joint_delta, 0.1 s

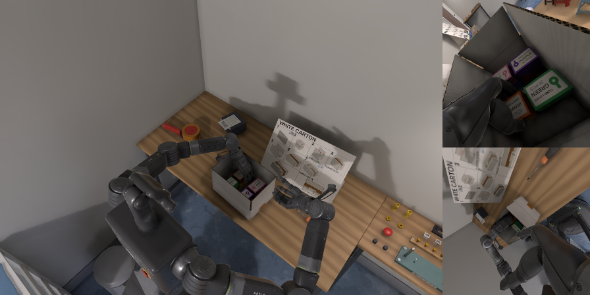R joints 63 55 -38 92 118 -81 120, 487 -185 1177, 2 100 7, 18 6 -98, 96, tips 15 -12 123, 21 104 125, 4 106 125, -13 107 122, -28 105 102. L joints 69 20 -69 58 90 -74 -60, 554 83 875, 0 14 -99, 2 99 14, 50, tips 15 -12 125, 21 -77 125, 4 -77 125, -13 -76 121, -28 -75 109. Torso joints 329. Base. Camera -134 -522 2273, 42 45 -78, 70 -71 -3

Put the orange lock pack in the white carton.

Rt500500500i500502500m500500500r500500500l500500500 L500500500500500500500486t501497500i500501500m499501500l501501500 B500500500
